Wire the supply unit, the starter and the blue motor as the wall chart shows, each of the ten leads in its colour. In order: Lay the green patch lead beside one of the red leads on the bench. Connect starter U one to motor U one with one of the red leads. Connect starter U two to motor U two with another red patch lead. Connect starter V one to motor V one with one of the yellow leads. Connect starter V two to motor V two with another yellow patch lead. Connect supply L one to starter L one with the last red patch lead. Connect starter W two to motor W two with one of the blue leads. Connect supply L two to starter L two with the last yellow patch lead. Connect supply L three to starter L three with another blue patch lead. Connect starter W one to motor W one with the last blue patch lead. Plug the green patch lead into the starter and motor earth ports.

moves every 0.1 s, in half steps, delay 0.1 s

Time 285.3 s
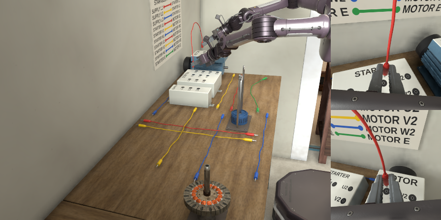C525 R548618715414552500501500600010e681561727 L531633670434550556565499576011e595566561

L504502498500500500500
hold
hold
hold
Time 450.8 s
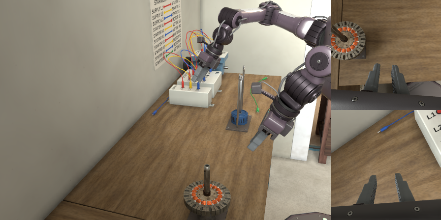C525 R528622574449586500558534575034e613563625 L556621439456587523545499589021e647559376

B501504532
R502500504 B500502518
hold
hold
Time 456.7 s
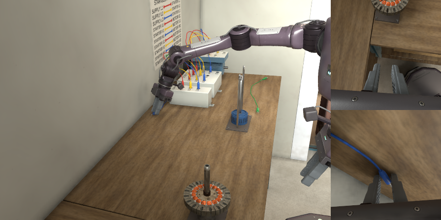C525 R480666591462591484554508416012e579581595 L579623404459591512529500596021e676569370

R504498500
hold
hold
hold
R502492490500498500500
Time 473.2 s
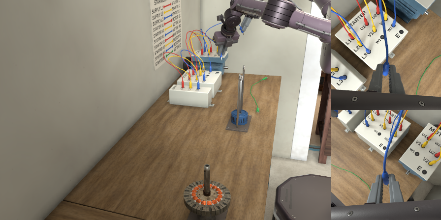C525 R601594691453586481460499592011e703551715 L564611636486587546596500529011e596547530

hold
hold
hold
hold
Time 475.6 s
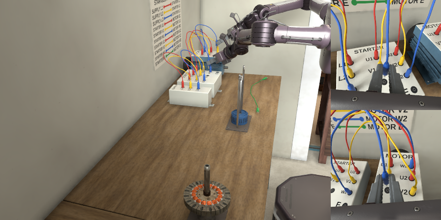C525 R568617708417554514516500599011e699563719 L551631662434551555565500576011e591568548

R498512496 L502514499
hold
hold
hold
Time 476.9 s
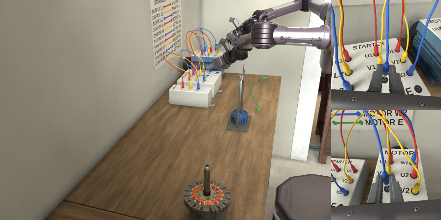C525 R567621708417553515517500599011e696565719 L550636662433550555564500577011e591570551

R501516497 L503518496
R503514496 L503516496
R503512496 L501512497
R503508496 L501506497
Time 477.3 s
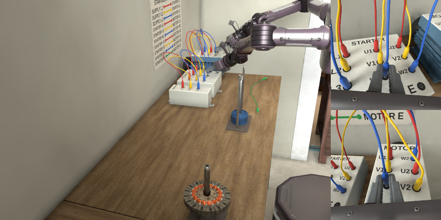C525 R567626708417554515517500598011e695566719 L550640663433550555564500577011e592572552

L501504497
hold
hold
R503514496 L501514497
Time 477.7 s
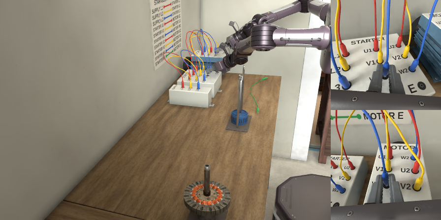C525 R567626708417553515517500598011e695566719 L550640663433550555564500577011e592572552

R503526496 L503524496
R505536496 L503532496
R505540496e486504498 L502534495
R505542496e486502498 L502534495
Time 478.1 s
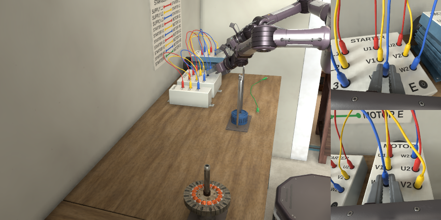C525 R567628708415551515518500598011e695567719 L551643662432548556564500577011e592574553

R505534496e490500498 L503528496
L503528496
hold
R505526496 L503520496
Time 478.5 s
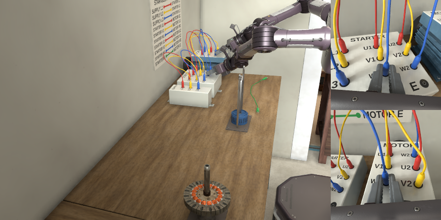C525 R567629708415550516518500598011e694567719 L551643662432547556564500577011e592575553

R505516496 L503512496
R503508496 L501504497
R503500496 L501498497
R503498496
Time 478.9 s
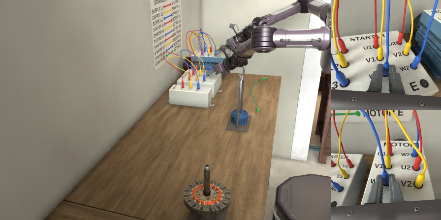C525 R567629708416552515517500598011e694567719 L550643663433549555564500577011e592574553

hold
hold
R503498496500500500510 L503498496500500500510
R503500496500500500508 L503498496500500500508
L503500496
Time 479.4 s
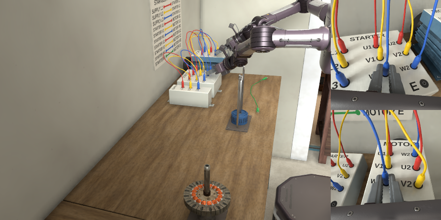C525 R567629708417553515517500598011e695566719 L550643663433550555564500577011e592574553

hold
hold
R503496496 L503496496
R511486495 L508486489
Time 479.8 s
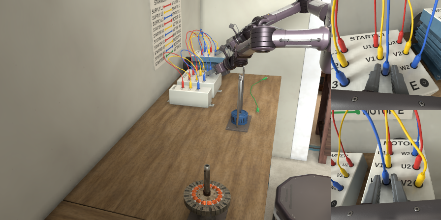C525 R567630708417554515517500598019e695566719 L551644662433550555564500577019e592574553

R522474489501496497500 L519474480498502496500
R540464472499488489500 L538462459490512489500
R553464454498480483500 L551452441482520482500
R554470438498472477500 L558454427474528475500e502446432
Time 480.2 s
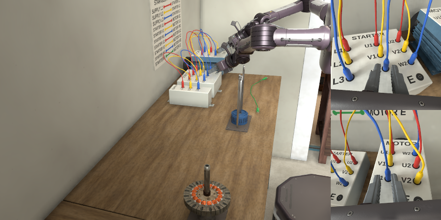C525 R572625705418557511513500599019e700565719 L555639658438554556567500574019e591570547

R552482428498466470500 L561462421466534468500e509440440
R546494426500464464500 L557470421460538468500
R544500432502464463500 L554476424458538469500
R547504441506464462500 L553482425456538473500
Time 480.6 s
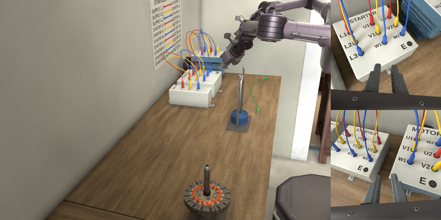C525 R583621691431572492489500599019e702561719 L568630642464577552583500556019e592558533

R551508450509464460500e450456484 L551486426453538476500
R559512462513464458500e446452480 L551494426453538481500
R565516473516466456500 L551500426452538483500
R569520486522466454500 L551506426452536488500e517452554
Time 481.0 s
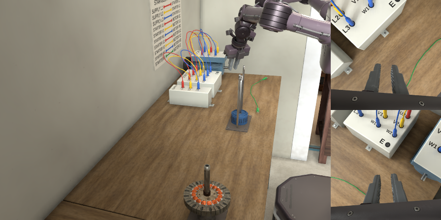C525 R594623681459589483463501593019e694553716 L578628626491595529595500530019e595549533

R574522497526466454500 L547510428451536491500e529436564
R577526507529468455500 L545516429453536494500e537436571
R578528513532470456500e435448449 L543520432455534500500e541444575
R579534519537470457500e433440437 L541526433455534504500e535464576
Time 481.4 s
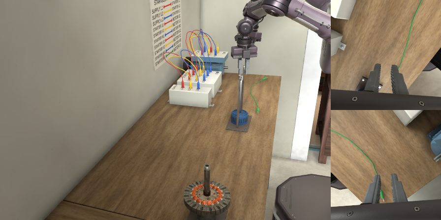C525 R609628680494600495442501581019e682545710 L588630611501600495600499504019e601537545

R579538524541470460500e431450436 L541532433456532506500e535476581
R577552525541470462500e425478439 L542546435459532507500e533488586
R571562523540472467500e418492433 L537558439461530508500e527510587
R555570517531480476500e424510444 L529566455470524508500
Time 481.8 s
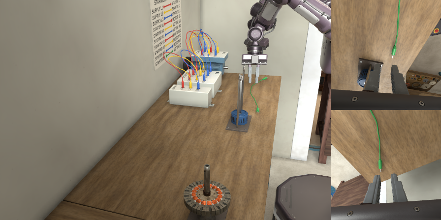C525 R626637685522594525425500566019e668535697 L597638597492593463598500479019e609530561

R536566509520486486500e437530462 L519564471481516507500
R519552502510492493500 L510550484490508503500
R508532498504498498500 L505532493
R503514496 L504516498
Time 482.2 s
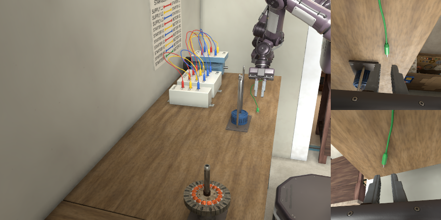C525 R635651688530585543418500557019e655539689 L601651590482585450594500466019e610537574

R503502496500500500500
hold
L501498497
R501500497 L501500497
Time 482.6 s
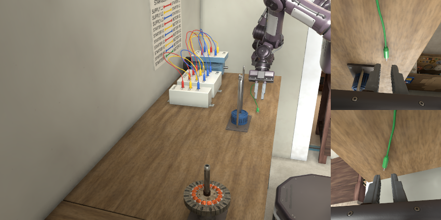C525 R635653688530585544418500557019e654540688 L602653590482585450594500466019e610539575

R502506499500506500500 L500506496500498500500
R504514503500512500500 L499514494500494500500
R504522505500516500500 L497524490500492500500
R506530504500518500500 L498530487501492502500
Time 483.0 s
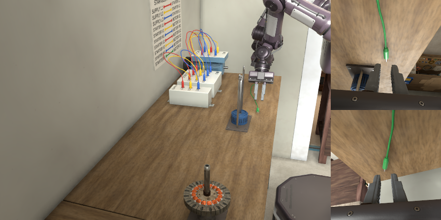C525 R635655688532585542420500560019e654542689 L601655590483585450595500468019e609540575

R506532504500518500500 L499532489501492502500
R506530504500516500500 L500532491500492500500
R505528502500512500500 L501528493
R502524499501508502500 L500522496500498500500
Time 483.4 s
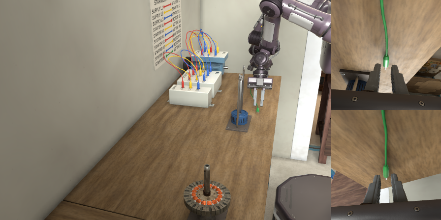C525 R636662690538585537429500570019e652548691 L601662588486585449597500474019e606545576

R501514497 L501516497
R501508497 L501510497
hold
hold
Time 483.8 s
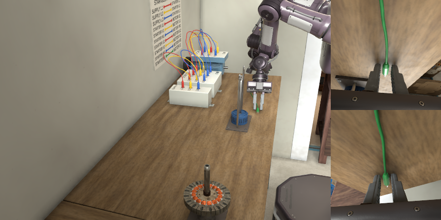C525 R636666690538585536432500573019e650550691 L601666587487585448597500475018e606548577

R502500499500500500481 L501500497502500499481
hold
hold
hold
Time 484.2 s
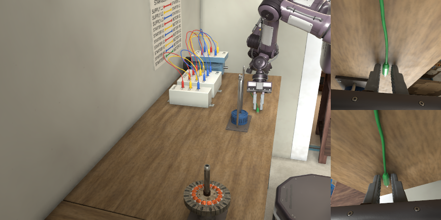C525 R636666690538585536432500573019e650551691 L601666587487585449597500475018e606548576

hold
R502500499
hold
hold
R497486495 L502486504500498500500
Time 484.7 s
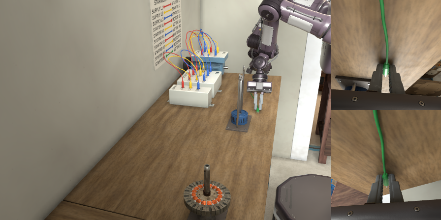C525 R636666690538585536432500573011e650551691 L600666587487585449597500475011e605548576

R489466492497500504500 L502468513503498501500
R474438493490504512500 L499442530511494499500
R462416496481508520500 L494420543521488497500
R450406502472514534500 L486412554531482496500
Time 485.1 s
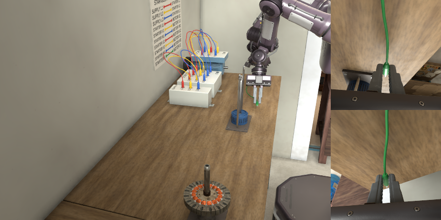C525 R632656689534589531433500574011e654546693 L600657592489588453598501479011e606543574

R442408513466516544500 L481418561540478496500
R440416518464518549500e626504572 L474428562544474499500
R440424523465518551500e624542571 L471438559546472502500
R442432526467518552500e614564560 L470446557546474504500
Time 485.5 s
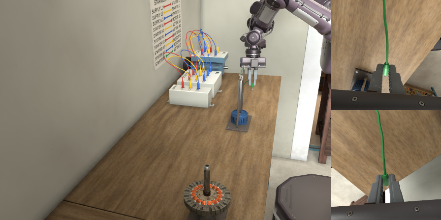C525 R619637692504600504443499582011e680539707 L595639606497598481600503497011e605533557

R442436526468520553500e604580549 L470448557547472506500
R442436526472522556500e593584535 L470450561548470508500
R443436530474524555500 L467452569550468511500
R445436534477524553500 L465454579551466513500
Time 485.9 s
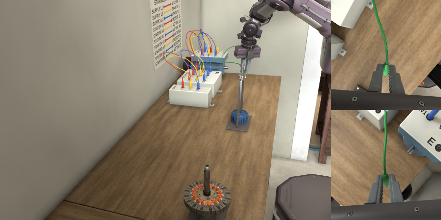C525 R606623699463591484457498590011e704556718 L588628620492598515598505520011e602533540

R444436536481524552500 L463456587551464517500
R449440536484524545500 L460460595550462520500e490516512
R454446538488526539500 L459466603548462521500e490516538
R461454539493528530500 L460476613545462525500e490522570
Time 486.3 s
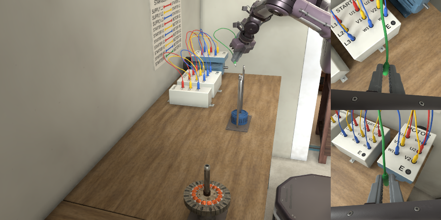C525 R594610707430569483475499597011e718566718 L579619640471584545588504548011e600537536

R466466539496526524500 L460490618544460527500e495528598
R465492537496524520500 L459516611538464528500
R465522533497522517500 L460540600531470527500
R470546521499514512500 L469560573521478521500
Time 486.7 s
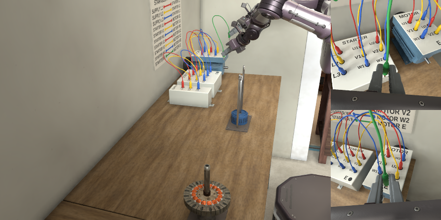C525 R586606716417555495494500600011e720569718 L570620665443561555570501571011e599543555

R479558508501508506500 L481566543512488512500
R488548499 L491554518505496506500
R496532495 L497536504
R500514496 L502516499
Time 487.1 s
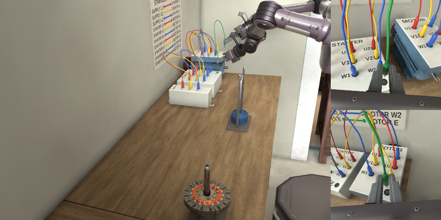C525 R581617719415552500500500600010e717569719 L565632674434551555564500577011e600555570

hold
hold
L501500497
hold
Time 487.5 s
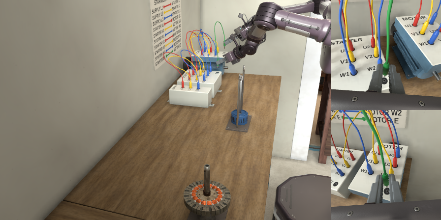C525 R582618719415552500500500600010e716570719 L566633674434551555564500577011e600556571

hold
hold
R501504497 L504504498
R500510496 L502510499
R500514496 L502516499
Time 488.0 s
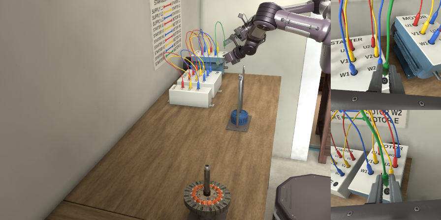C525 R581618719415552500500500600010e716570719 L566634674434552555564500577011e600557571

R503516496 L501518497
R503516496 L503518496
R503516496 L503516496
R501516497 L501514497
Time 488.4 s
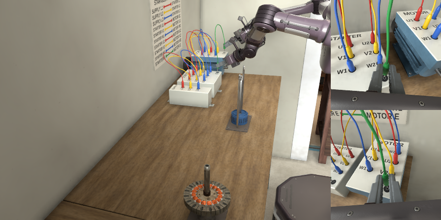C525 R581622719415552500500500600010e715570719 L566638674434552555564500577011e600559572

R502512499 L501512497
L501508497
R501504497
L501502497499500498500
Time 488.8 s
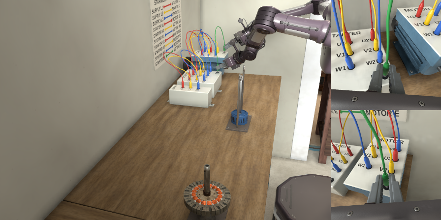C525 R581625719414552500500500600010e715570719 L566640674434551555564500577011e600560572

hold
hold
R503512496 L503514496
R503524496 L503524496e504510513
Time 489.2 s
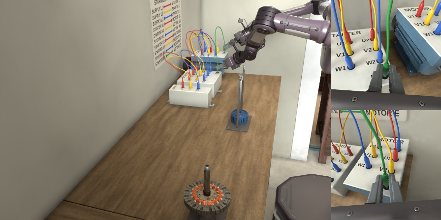C525 R581625719414552500500500600010e715570719 L566640674434551555564500577011e600561572

R503536496 L503528496
R505538496 L503528496
R505540496 L503530496
R503534496 L503530496
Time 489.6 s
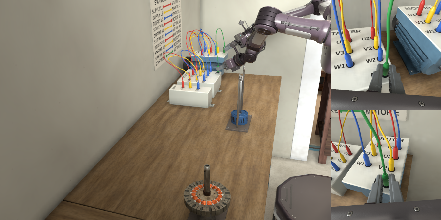C525 R582628719413550501500499600011e714571719 L566642674433549555564500577011e600562574

hold
hold
R503524496 L503516496
R503514496 L503510496
